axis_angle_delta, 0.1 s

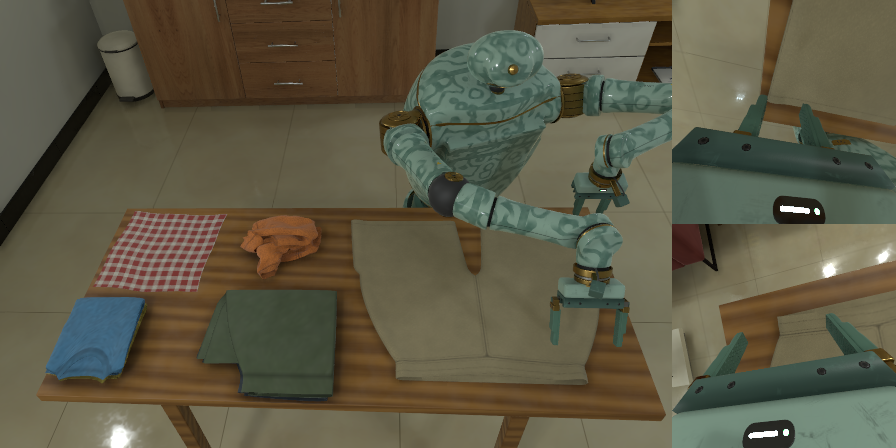R 764 -81 868, 50 -19 -85, -35 -94 0, 110. L 423 163 830, -9 3 -100, -35 -94 0, 46. Base. Camera 1229 -668 1827, -69 15 -70, 28 96 -7

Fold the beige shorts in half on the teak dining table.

right position: 0.1 0.0 -0.2; gripper: 7.0
left position: 0.0 0.0 -0.1
base: 0.0 0.0 0.0
